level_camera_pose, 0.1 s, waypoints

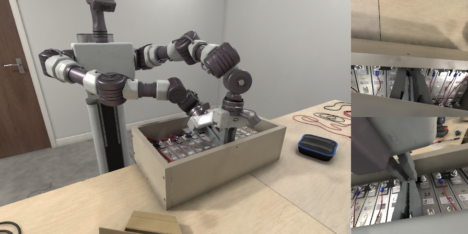R 155 336 554, 48 49 -73, -84 0 -55, 4. L 161 340 541, -9 99 -11, -92 -12 -36, 16. Camera 443, 0 38 93, 100 1 0
R539584389548549427416500445004 L540585385491599489408488464016

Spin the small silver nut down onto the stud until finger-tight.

R539584388547549427416499446000 L540585386494599488418488444016
